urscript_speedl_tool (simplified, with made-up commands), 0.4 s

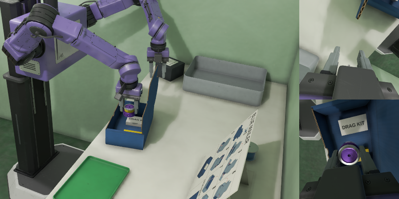R -28 798 1275, 4 98 19, 98 0 -20, 49. L 85 754 1507, 5 100 -1, -100 5 0, 44. Base. Camera 1670, 3 51 86, 100 -7 0

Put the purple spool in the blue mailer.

right: speedl(in_tool([0.000, 0.000, 0.000, 0.00, 0.00, 0.00]), a=5)
right: rq_move(131)
left: speedl(in_tool([0.000, 0.000, 0.000, 0.00, 0.00, 0.00]), a=5)
left: rq_move(134)
set_base([0.000, 0.000, 0.000])
